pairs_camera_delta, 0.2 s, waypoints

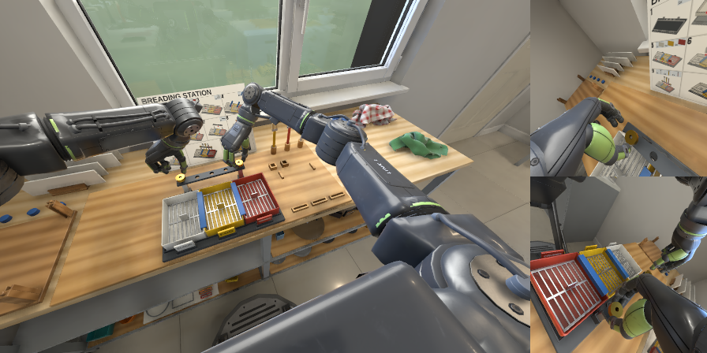R -93 -52 631, -1 67 75, -71 53 -48, 22, tips 14 28 124, 23 64 125, 6 65 125, -10 43 56, -22 42 51. L -284 -23 556, -1 66 75, 99 9 -7, 38, tips 15 -21 125, 23 -74 125, 6 -73 125, -10 -40 66, -21 -39 60. Base. Camera 1369, 0 -66 -75

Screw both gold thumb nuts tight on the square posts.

R: position x=+1 y=+2 z=+2 rotation rx=+0.0 ry=+0.2 rz=-0.2 grip=-14 thumb thumb_x=+2 thumb_y=+17 thumb_z=-5 index index_x=+0 index_y=-8 index_z=-2 middle middle_x=+0 middle_y=-8 middle_z=-3 ring ring_x=+0 ring_y=+0 ring_z=+0 little little_x=+1 little_y=-1 little_z=+1 | L: position x=+5 y=+4 z=+10 rotation rx=-0.9 ry=-3.8 rz=-4.6 grip=-1 thumb thumb_x=+0 thumb_y=+0 thumb_z=+0 index index_x=+0 index_y=+1 index_z=+0 middle middle_x=+0 middle_y=+0 middle_z=+0 ring ring_x=+0 ring_y=+0 ring_z=+0 little little_x=+0 little_y=+0 little_z=+0 | base forward=+0 left=+0 turn_left=+0.0
